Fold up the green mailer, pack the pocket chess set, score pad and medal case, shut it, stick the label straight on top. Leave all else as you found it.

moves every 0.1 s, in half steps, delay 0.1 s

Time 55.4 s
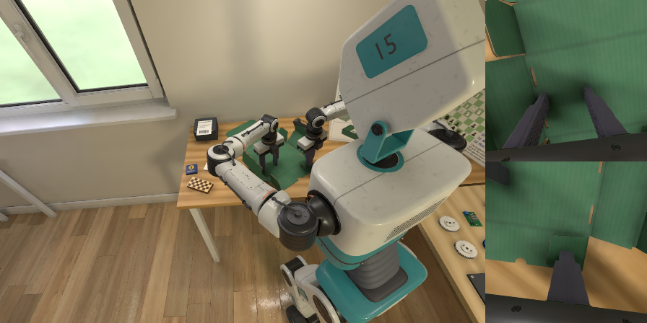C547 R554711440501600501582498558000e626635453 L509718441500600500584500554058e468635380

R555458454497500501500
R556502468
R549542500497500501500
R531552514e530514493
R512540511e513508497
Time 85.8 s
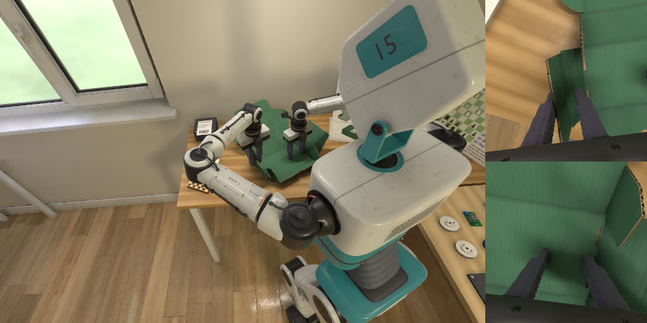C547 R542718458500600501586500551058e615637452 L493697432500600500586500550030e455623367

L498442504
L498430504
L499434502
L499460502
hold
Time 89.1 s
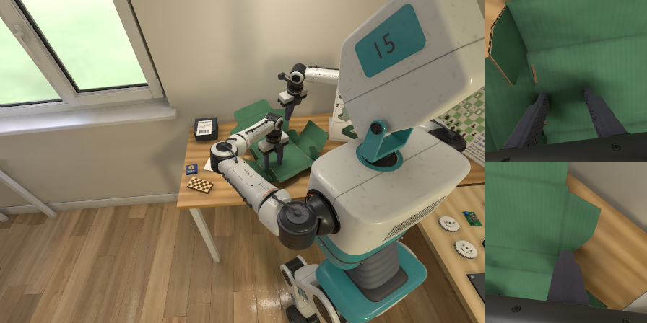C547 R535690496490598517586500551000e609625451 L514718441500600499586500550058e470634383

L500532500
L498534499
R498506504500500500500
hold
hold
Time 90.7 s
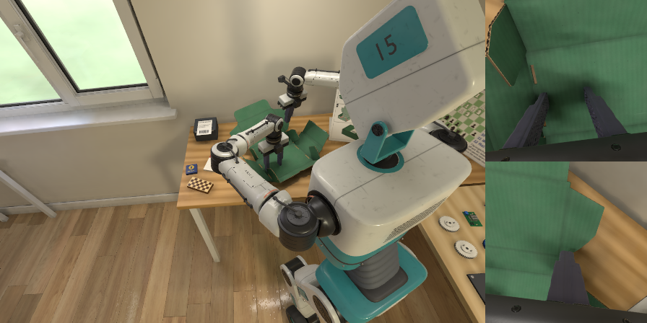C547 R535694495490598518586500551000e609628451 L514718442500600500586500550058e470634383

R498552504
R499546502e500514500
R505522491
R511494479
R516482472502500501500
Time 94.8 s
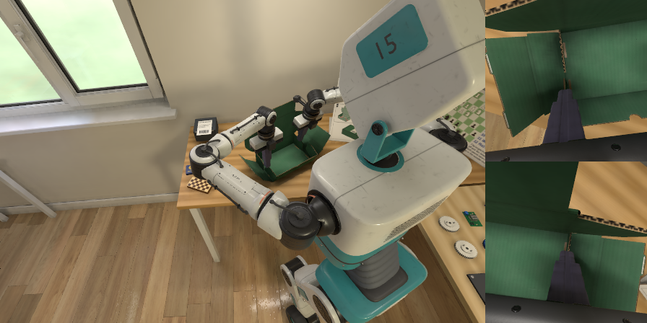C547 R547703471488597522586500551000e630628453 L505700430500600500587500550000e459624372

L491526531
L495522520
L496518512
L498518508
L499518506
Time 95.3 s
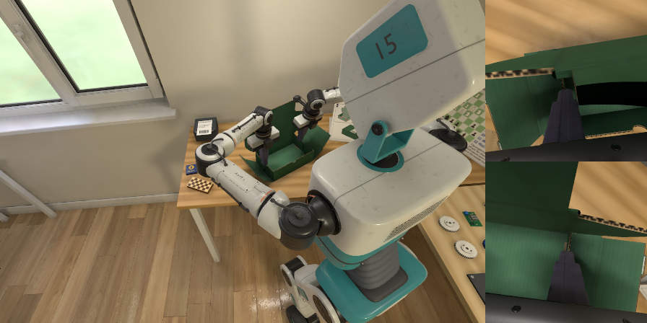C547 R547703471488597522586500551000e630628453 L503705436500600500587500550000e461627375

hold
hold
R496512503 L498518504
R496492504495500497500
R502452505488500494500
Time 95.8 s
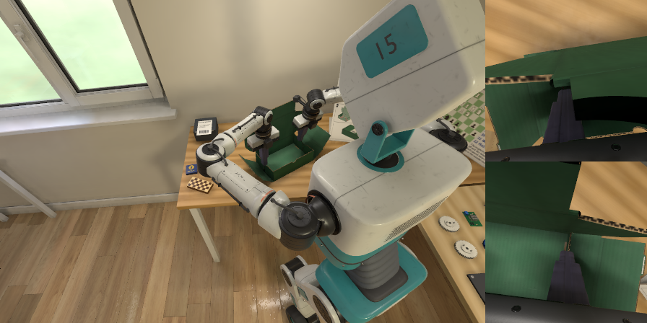C547 R547703471488597521586499551000e630628453 L503705437500600500586500550000e462627375

R511414501480500490500
R525408499474500485500
R540422505472498484510
R554454521481498488509
R568486539494500495514e540490496
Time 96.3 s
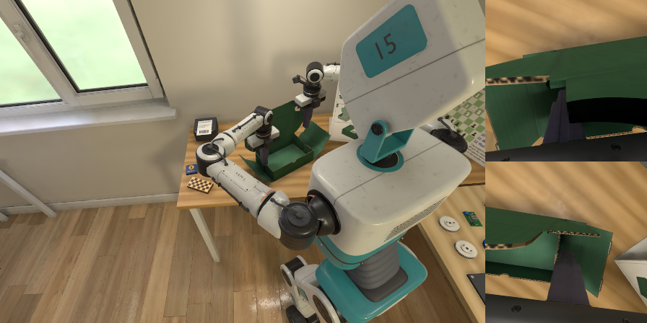C547 R556681472500600501586500551006e629620452 L503705437500600500587500550000e462627375

R575500547
R577502548500500500510
R574504549
R570504544
R544504529
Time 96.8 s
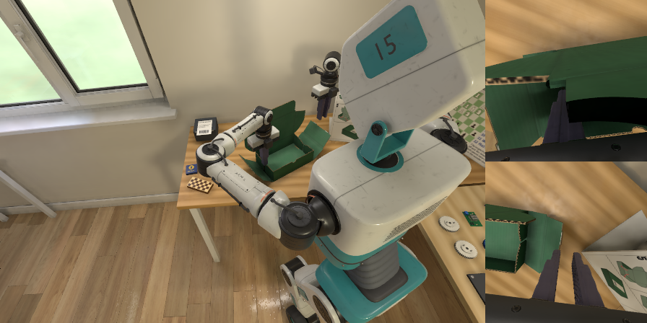C547 R577681485500600500586500551020e643621450 L503705437500600500587500550000e462627375

hold
hold
R497502501
R499502502
hold
R497528501
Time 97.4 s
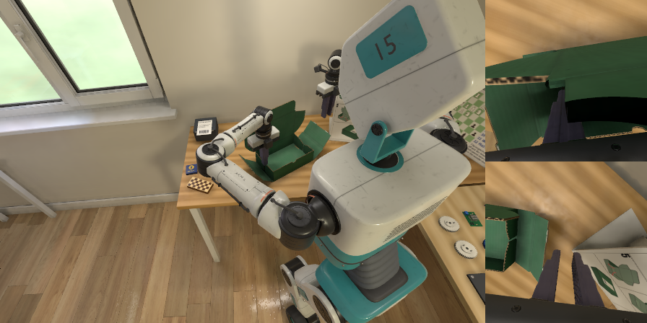C547 R579681486500600500586500551020e644621450 L503705437500600500587500550000e462627375

R496572498e501522503
R492598494e498530504
R480596490
R468570484
R460536477
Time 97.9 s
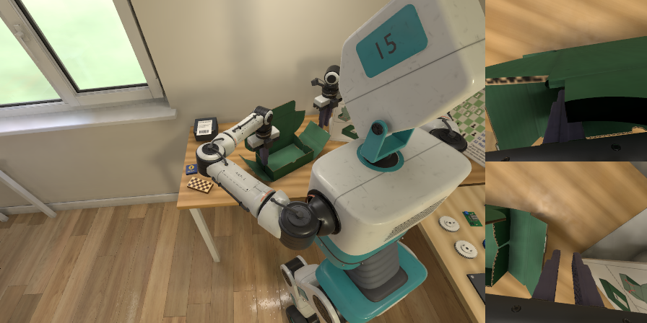C547 R577699484500600500586500551020e643628451 L503705437500600500587500550000e462627375

R456508476500500500511
R458492477
R461482480498500499525
R459480479
R454486475499500502536
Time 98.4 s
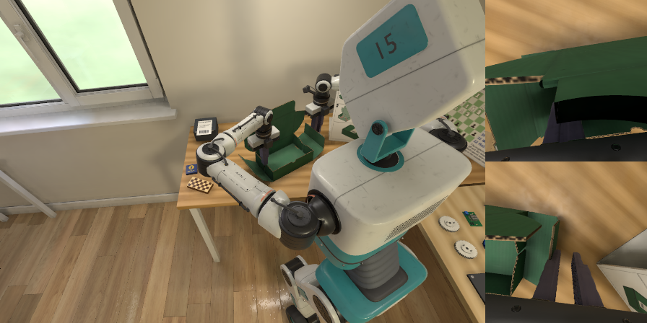C547 R566699478501600501586499551035e635628452 L503705437500600500586500550000e462627375

R460494477
R463500479e470492503
R463506479
R458514477495500506500
R452524471489500517500
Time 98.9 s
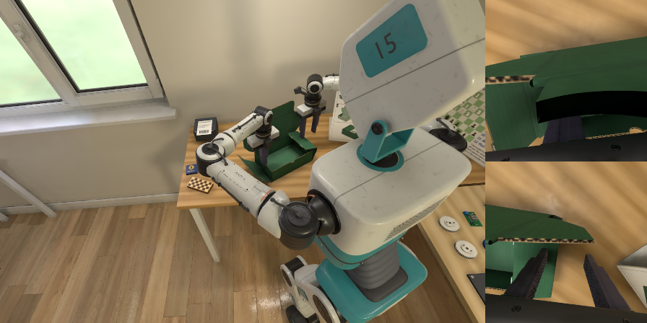C547 R556698472500600501586500551060e628627453 L503705437500600501586500550000e462627375

R453526474486500524493
R463524479484500523500
R477522488491500513489
R491524495499500502500
R499528502504500493494
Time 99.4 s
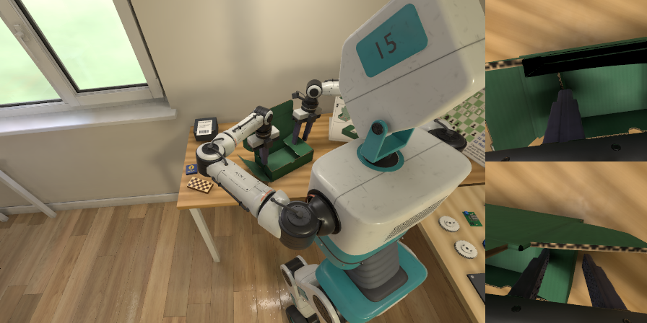C547 R546703466483598490585519550048e629633453 L503705437500600501587500550000e462627375

R504534504506500488500
R508536506511500483493
R508538506513500479500
R508530506509500482465e471494499
R510520507505500489500
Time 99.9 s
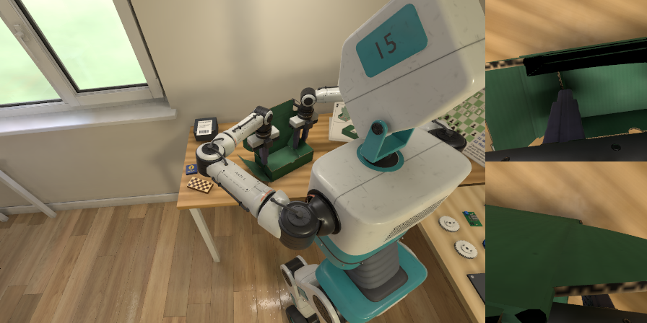C547 R546711466496600498586504551027e621634453 L503705437500600501587499550000e462627375

R510516507503500495500
R508514506
R508514506
R508514506
R508514506
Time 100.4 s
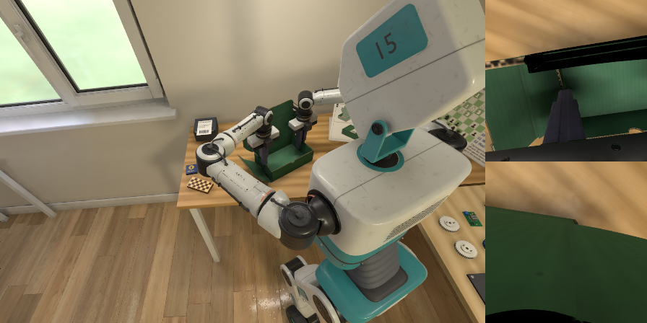C547 R548712467499600500586500550010e621634453 L503705437500600501587499550000e462627375

hold
hold
hold
hold
hold
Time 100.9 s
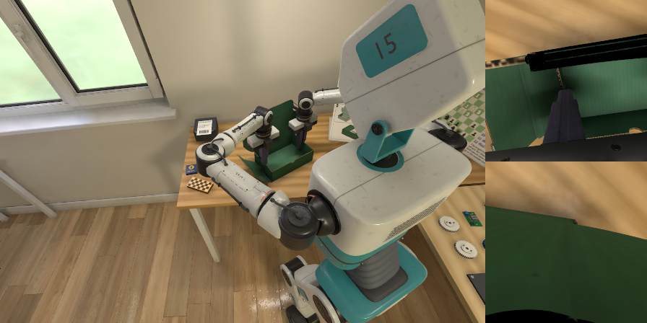C547 R548712467500600500586500550008e621634453 L503705437500600501587499550000e462627375

L499518497
hold
hold
R505512507500500500505 L501512498
R503512508500498500500 L513478502
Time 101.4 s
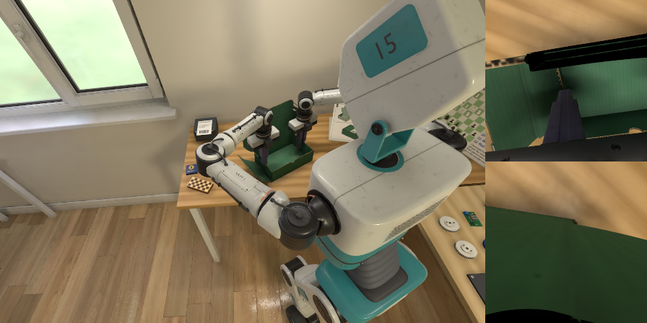C547 R548713467500600500586500551008e621634453 L503705437500600501587499550000e462627375

R498514508 L530442511500502500500
R495514506500498500500 L552442526514516503500
R492514507 L566472533530532504500e512476508
L577490539536538505500
L583494540538540506500
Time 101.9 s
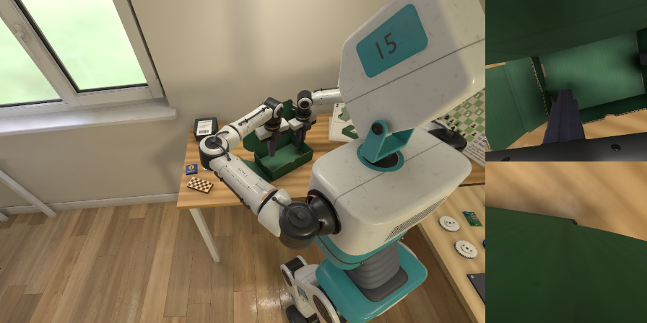C547 R547713469500600500586500552009e620634453 L513695442499599512592496539000e465622378

L587496542538540504500
L585496541538538504500
L586494539538538504500e524502519
L587494537538540506500
L582498537536538505500
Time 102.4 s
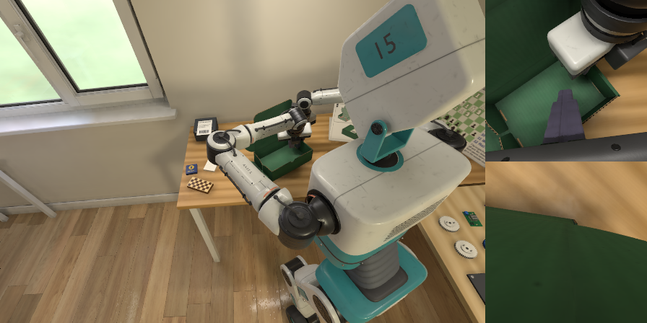C547 R547713469500600500586500552008e620634453 L539693454506587549600495497000e472622383

L575504533532534503500
L553520524520520501500
L529534514
L512534508e513516509
R497514501 L502526505
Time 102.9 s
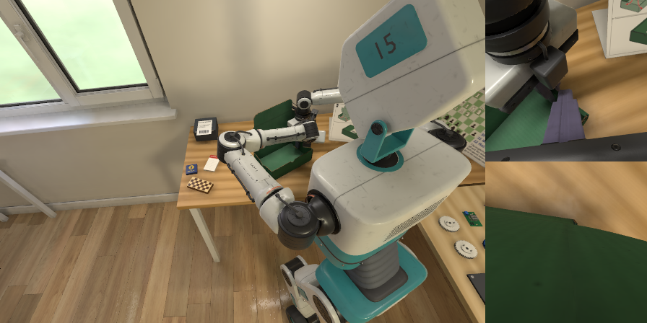C547 R547713469500600500586499552008e620634453 L554696460515577562597500476000e477628387

R497518501 L499522502500500500500
R497522501 L497530501
R497526501 L497538501
R497528501498500499505 L497546501
R497526501498500499500 L497546501
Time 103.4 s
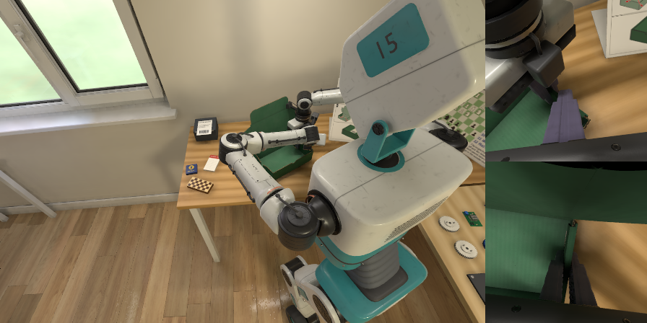C547 R547713469500600501585500552009e620634453 L554698460515575564597501476000e477630387

hold
hold
hold
hold
hold
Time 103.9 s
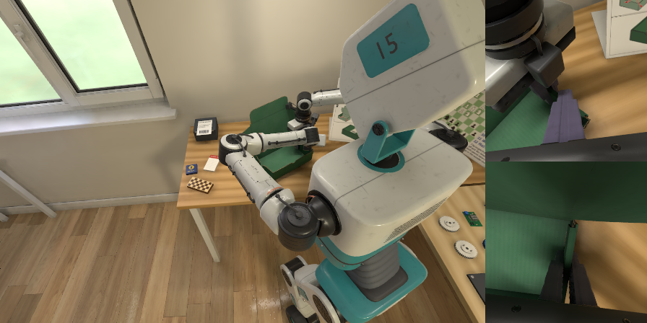C547 R547714469500600501586500552009e620635453 L554698460515574565597501476000e477630387

hold
R498518499
R498518499498500499506
L497548501
L499550502
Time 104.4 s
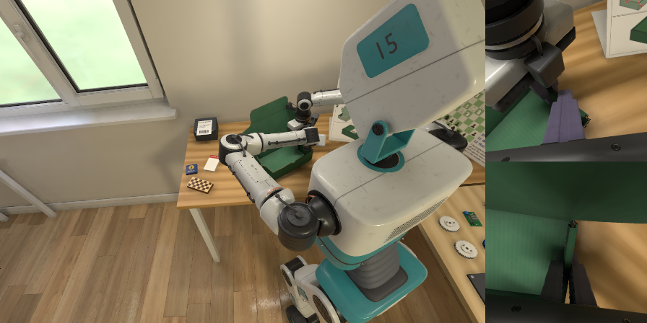C547 R547714469500600501586500552009e620635453 L554698460515574565597501476000e477630387

hold
hold
L497550501
hold
hold
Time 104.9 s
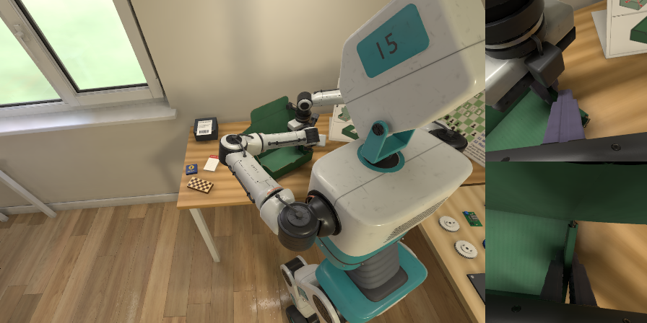C547 R547714469499600501586500552009e620635453 L554698460515574565597501476000e477631387

hold
hold
hold
R498514499498500499490 L480506490
L463470481488496501500e471460481
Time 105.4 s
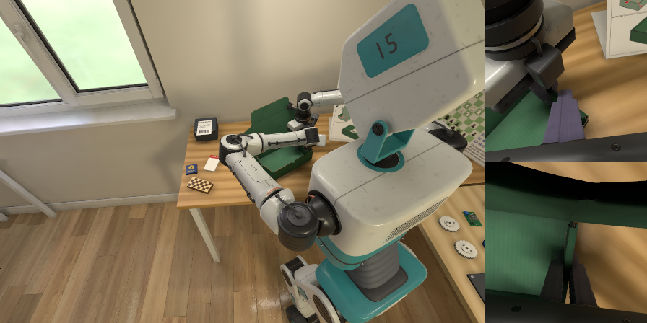C547 R547715469500600501586500552009e620635453 L555699460516574566597501476000e477631387

R500510500 L440462472481484497500e468450475
Re500502500 L429476464473472495500e470466476
L420498459464466495500e470478476
L414506457461462494500e475482478
L413512454461460494500
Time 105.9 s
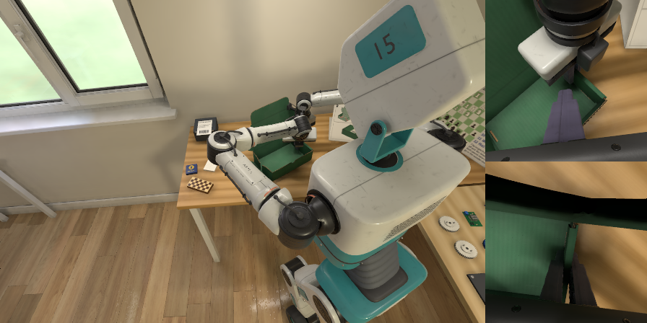C547 R547715469500600501586500552009e619635453 L536693451506587548600494498000e468621380

L415510455462460494500
L415510455462460494500
L417510456460460495500
L421510456460460495500e487500487
L427512459464462495500e488498487
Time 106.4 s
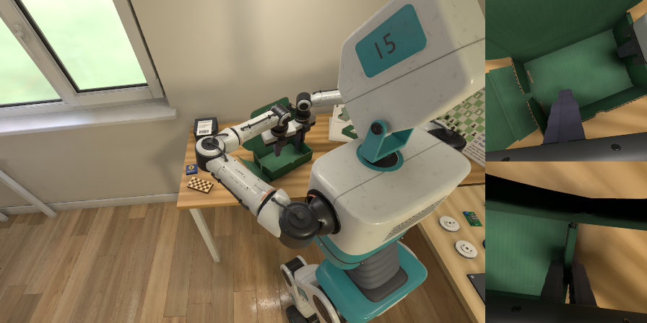C547 R547715469500600501586500552009e619635453 L515695440499598518594494534000e462622375

L444522469477476497500
L465534480489490499500
L484532492
L497524505
L499520515
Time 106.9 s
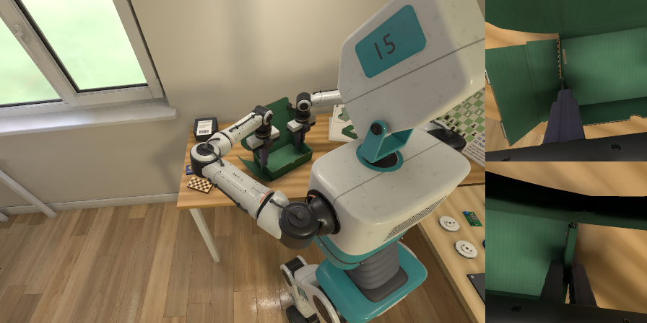C547 R547715469500600501586500552009e619635453 L503701432501600500585500552000e459624372

L495522518
L493524514
L492522512
L490498511503500504500
L485474512508500506500
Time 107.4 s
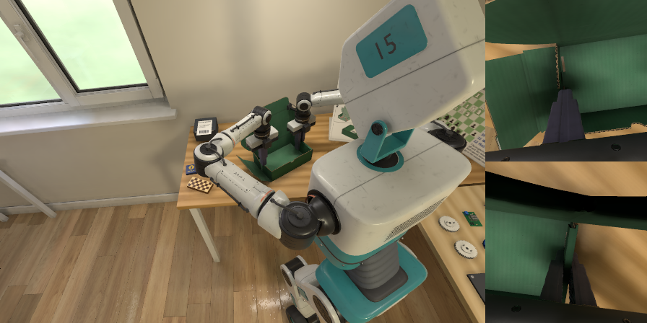C547 R547715469500600501586500552009e619635453 L501704436500600500585500552000e461626374

L474472529519500512500
L467492544526500515500
L479512532518500509500
L496518512507500504500
L508520497
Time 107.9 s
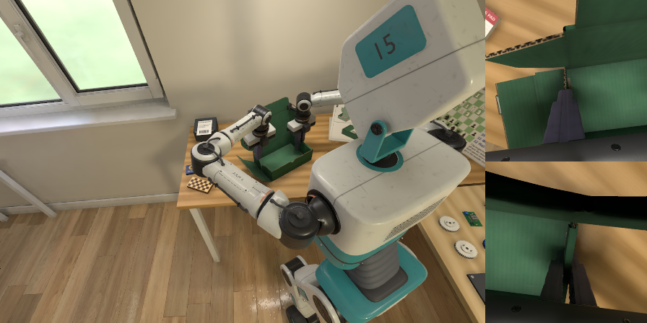C547 R547715469500600501586500552009e619635453 L496702443492599514585500552000e459624372

L514522494e503504504
L512522490e503504504
L509522487e500502500
L508522484e498506499
L505514485
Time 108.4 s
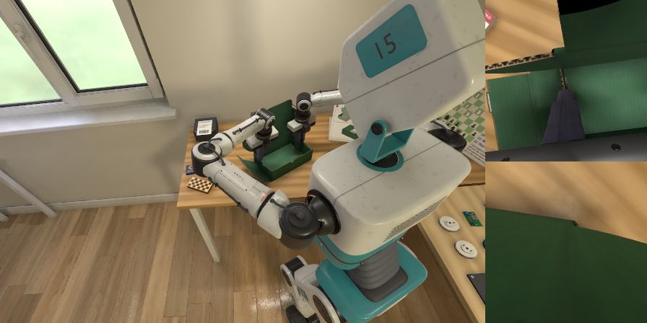C547 R547715469500600501586500552009e619635453 L498703442490598517585500552000e459623372

L500476487488500494500
L497430487483500489500
L489400490481500488500
L480406483478500486510
L455438470483500489509e486474475
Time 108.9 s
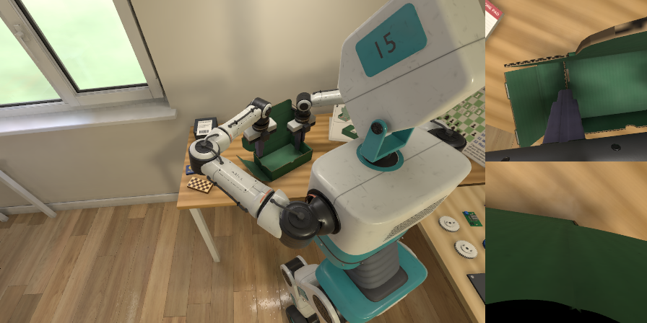C547 R547715469500600501586500552009e619635453 L497687438497600505585500552000e459617371

L428472457493500496516e464486448
L411494446e453500434
L411502446500500500520e455506430
L426518456e466510443
L446536468
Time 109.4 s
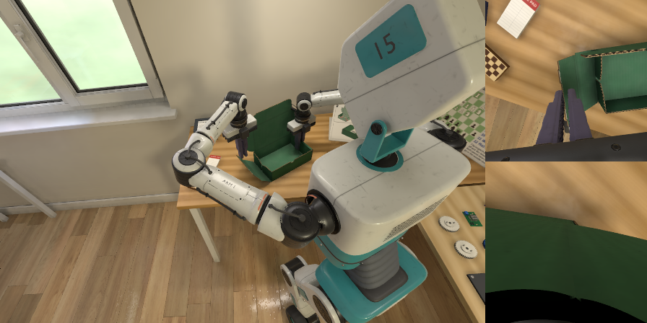C547 R547715469500600501586500552009e620635453 L479681427500600501585499552016e450616357

L472558484
L491574495
L499582502
L499576502
L499546502
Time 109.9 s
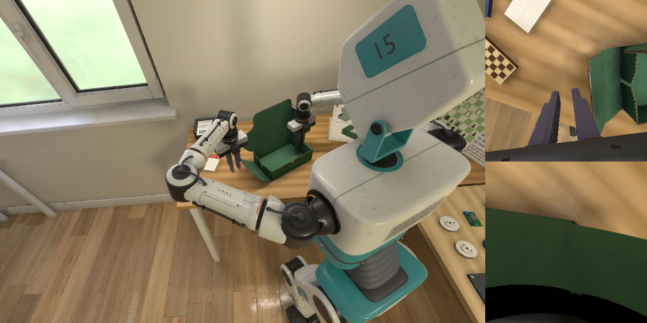C547 R547715469500600501586500552009e620635453 L471697423500600500585500552020e446624352

hold
L501502503
hold
hold
L500500500
L515500510
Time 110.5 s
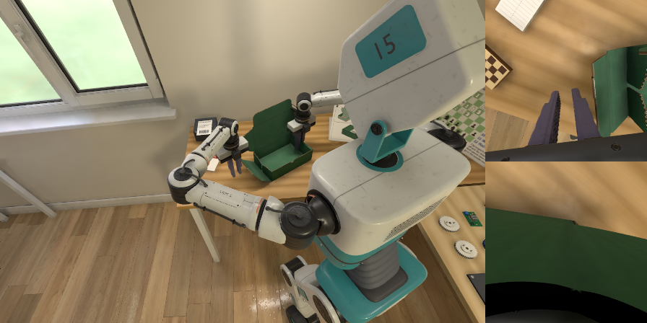C547 R547715469500600501586500552009e620635453 L471703423500600500585500552020e446627352

L541500530e519494539
L554496539500500500510e528492555
L546488532
L537482523500500500525
L537476523
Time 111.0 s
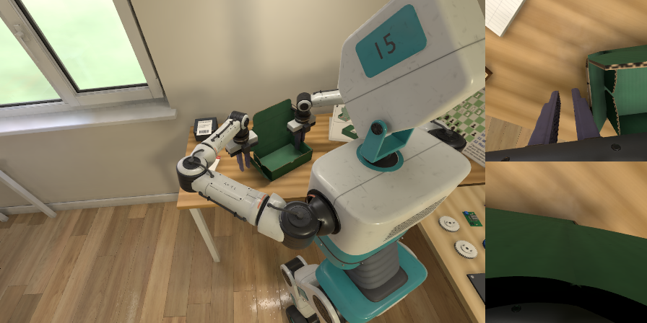C547 R547715469500600501586500552009e620635453 L483701430500600500585500552020e452625362

L537480525500500500540
L533488523
L536498523
L537504523
L545512530504500493503
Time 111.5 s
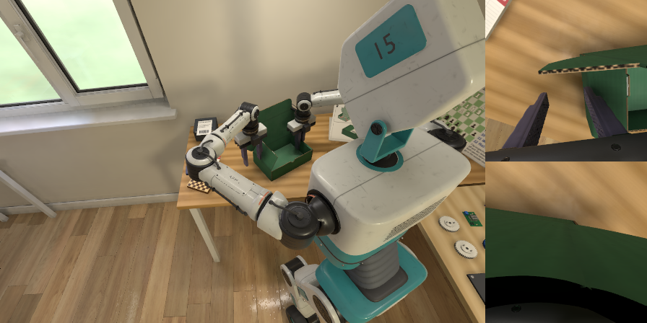C547 R547715469500600501586499552009e620635453 L491698435499600500585501553058e456624369

L558520536513500479500e506518510
L554526532515500474491
L537524521514500476500
L521522513509500487487
L508522506501500498500
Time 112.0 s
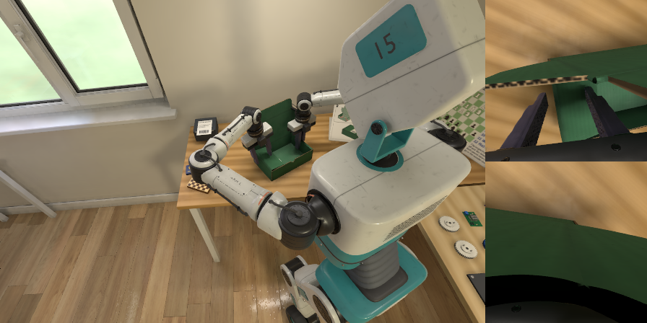C547 R547715469500600501586499551009e620635453 L503703443516598510583481552049e457630370

L499526502495500506493
L496534498492500512500
L498540499490500515492
L496542498488500519500
L499538497491500513464
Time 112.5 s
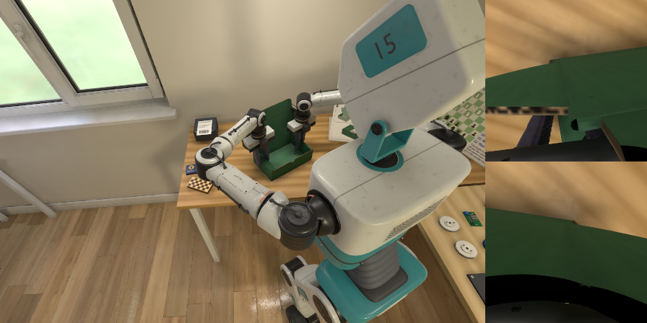C547 R547715469500600501586499551009e619635453 L502709442506600504585493552036e461630374

L496524496495500509500
L503514499
L503514499
L501514498
L501514498
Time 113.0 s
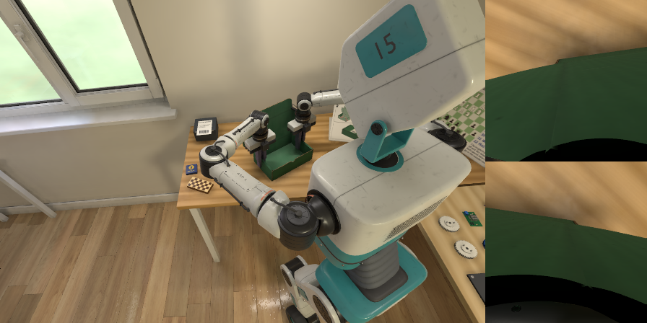C547 R548715470500600502586499551009e620635453 L499712441500600500585500552010e463631377

L501514498
hold
hold
hold
hold
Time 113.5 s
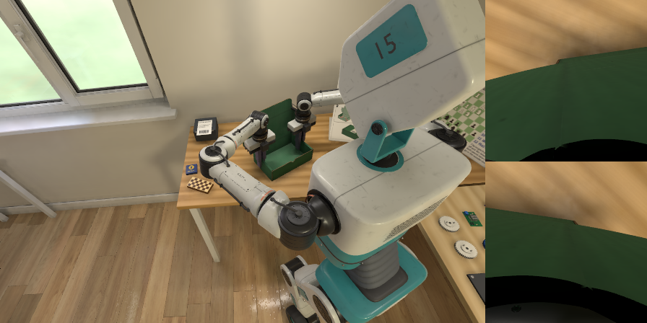C547 R548715470500600502586499551009e620635453 L499712441500600500585500552008e463631376

hold
hold
hold
hold
R494506499496498500505 L502514501500498500505
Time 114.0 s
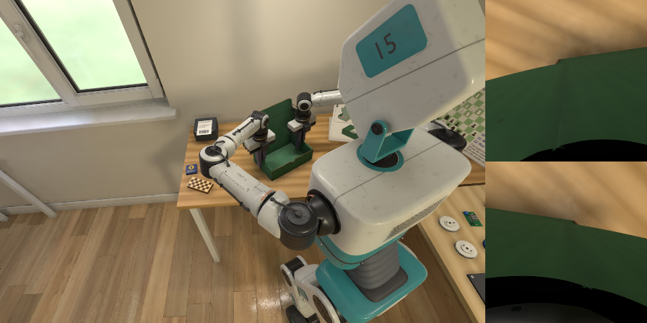C547 R548715470500600502586499551009e620635453 L499712441500600500585500552008e463631376

R494506504496498500517
R494506504
L501514503
hold
R499492502
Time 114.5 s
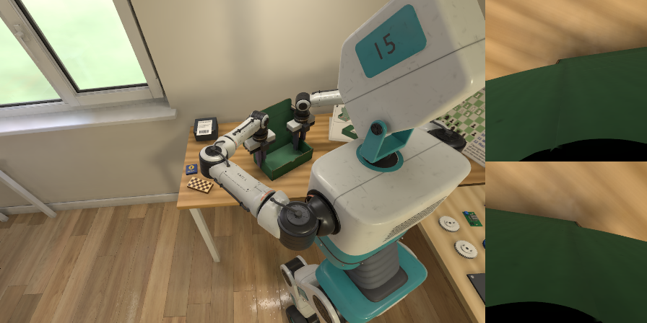C547 R547716470500600500585500552026e618635452 L499712441500600500585500553008e463631377

R499454502500500500500
R499414502
R493404496501496503500
R483418485504490506495
R459452466512478515500e512472499
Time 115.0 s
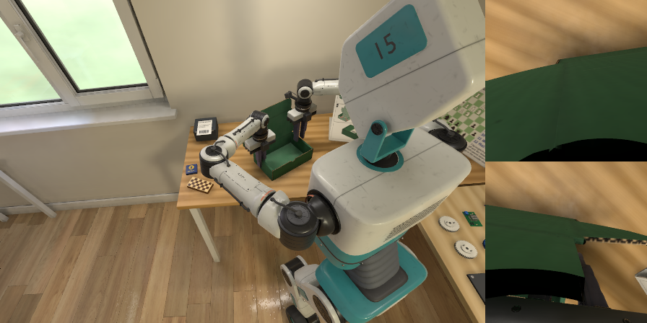C547 R546698469498600501584501554026e620629453 L499712441500600500585500553008e463631377

R438482446519468525500
R429496437521462529495
R425500435520460531500
R424500433520460531495
R425498431520460531500e491512500
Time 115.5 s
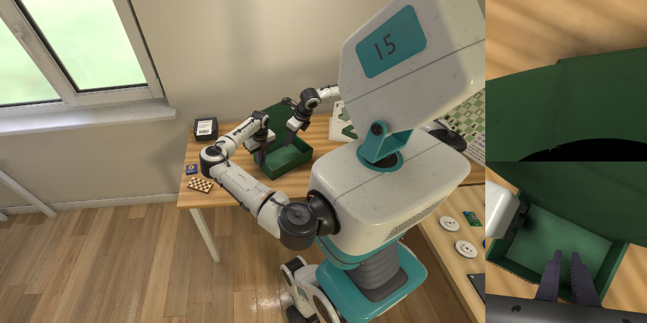C547 R528694453472595515561506579010e622627453 L499712441500600500585500553008e463631377

R425496431520460532497e491512500
R427498432520462532500
R431502436520464528497
R440508445515470523500
R460522464509482513500
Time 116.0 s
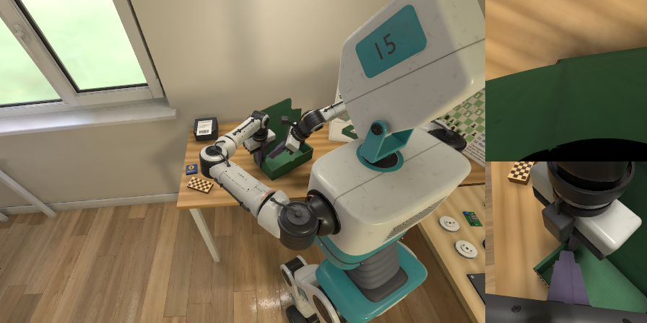C547 R507693433440578516526500597000e617634452 L499712441500600500585500553008e463631377

R478532482
R489532495499500502500
R496524500
R501522503 L500518500
R503530504 L500522500
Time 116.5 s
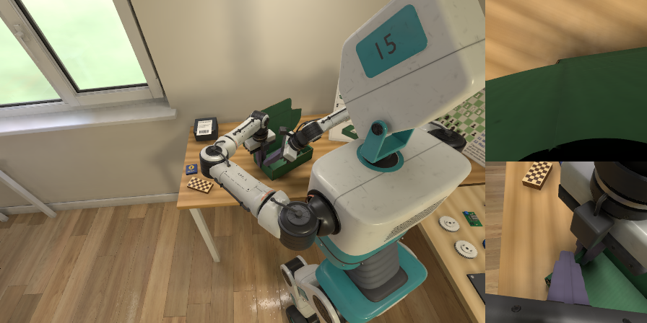C547 R504698430437576515523500597000e614638452 L499712441500600500585500553008e463631377

R503538504 L500526500
R504544504 L500528500
R505544503 L500526500498500499505
R507544504
hold
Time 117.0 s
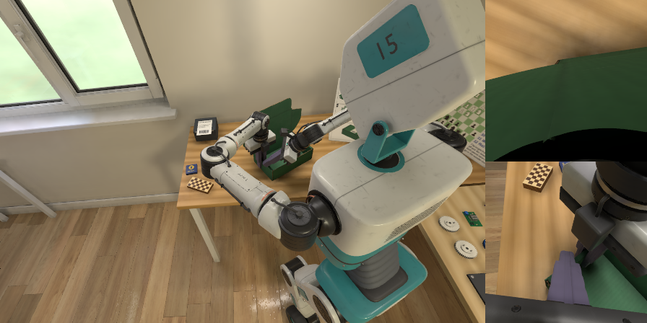C547 R503699430434574516523499597000e615641451 L499713441499600501585501553009e464632377

hold
hold
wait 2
R526500515e513472505 L500512500499500497490e500498500
R543464526495504488500 L500506500499500497517
R551454537488516485500 L494504499
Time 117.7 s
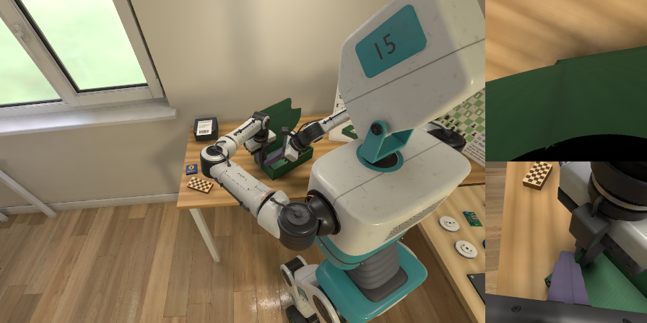C547 R506698432437576515523500597000e616639452 L500714441500600500585500553009e464632377

R549468532477530479500 L496496498
R550486534472538475500 L496458500
R554492534471540474500 L496414498500500500512
R556494535470540476500 L491408487499498502500
R555496532471540477500 L480428474501492503538e480456474
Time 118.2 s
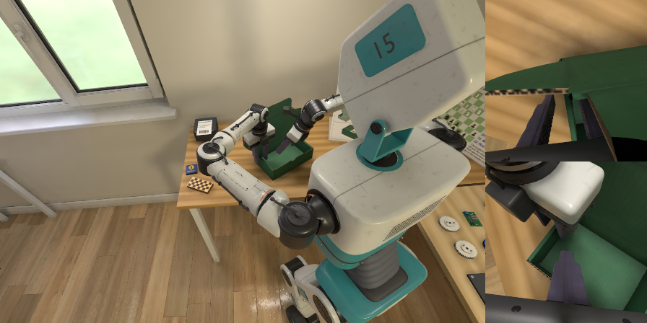C547 R522691442459591511556515582000e622629453 L499699440499600501585500553037e462625375

R554496532472540475500e503478499 L455462452503484504500
R555494532472538475500 L431492436504476504518
R557492533478532478500 L414504443504474506500
R562492536482526482509 L406504464504474506500
R570494542489516486500 L400502476505472507500e470498444
